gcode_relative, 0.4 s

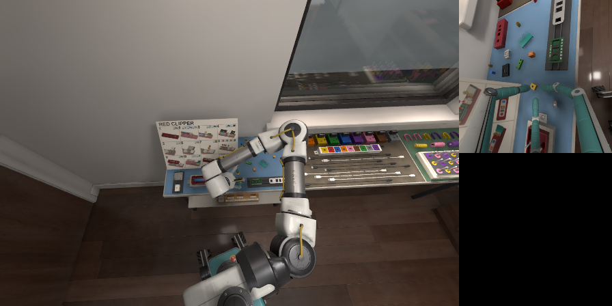R 458 -219 48, 35 -47 -81, -55 59 -59, 28, tips 0 -20 200, 18 10 200, -18 10 200. Base. Head -22 60. Camera 101 -32 1010, 46 -19 -87, -38 -92 0

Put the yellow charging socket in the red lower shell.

G91 G1 X13.4 Y-12.4 Z-15.2 A-7.0 B-9.0 C7.5 S27.9
